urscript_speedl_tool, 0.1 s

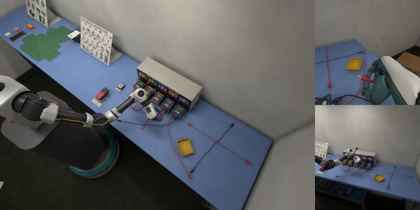R 3 1042 482, 63 77 -3, 7 -10 -99, 1, tips 18 34 107, 19 55 108, 6 44 63, -10 42 56, -22 42 51. Base. Camera 1207, -2 87 49, 100 3 0

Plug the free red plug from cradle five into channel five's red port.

speedl(in_tool([0.001, 0.004, 0.005, 0.00, 0.00, 0.00]), a=5)
rq_move(255)
set_thumb([0.000, 0.000, 0.000])
set_index([0.000, 0.000, 0.000])
set_middle([0.000, 0.000, 0.000])
set_ring([0.000, 0.000, 0.000])
set_little([0.000, 0.000, 0.000])
set_base([0.000, -0.186, 0.41])
